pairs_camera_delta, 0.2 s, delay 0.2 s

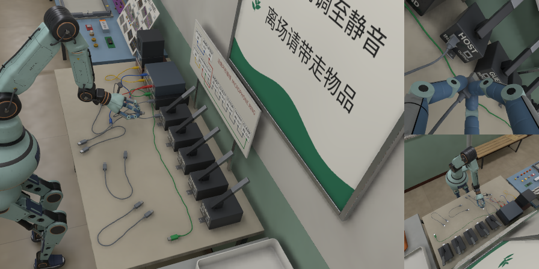R -297 -106 1871, 79 33 52, 43 30 -85, 6, tips 0 -15 146, 3 2 141, -13 8 146. Base. Camera 1358, 13 -72 -69

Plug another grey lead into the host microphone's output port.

position x=+50 y=+45 z=+49 rotation rx=+1.7 ry=-5.2 rz=-6.2 grip=-6 thumb thumb_x=-1 thumb_y=+14 thumb_z=-7 index index_x=-3 index_y=-2 index_z=-2 middle middle_x=+15 middle_y=-17 middle_z=-12 | base forward=+0 left=+0 turn_left=+0.0
